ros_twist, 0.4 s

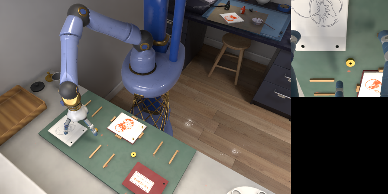R 501 -155 69, -1 0 -100, -72 70 1, 142, tips 0 -82 146, 71 41 147, -71 41 147. Base. Camera 965 325 949, -63 -21 -75, -33 95 0

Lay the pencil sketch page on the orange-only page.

twist: {linear: {x: 0.067, y: -0.161, z: -0.023}, angular: {x: -0.02, y: 0.00, z: 0.00}}
gripper: {position: 0.142}
thumb: {thumb_x: 0.000, thumb_y: 0.000, thumb_z: 0.000}
index: {index_x: 0.000, index_y: 0.000, index_z: 0.000}
middle: {middle_x: 0.000, middle_y: 0.000, middle_z: 0.000}
cmd_vel: {linear: {x: 0.000, y: 0.000}, angular: {z: 0.000}}
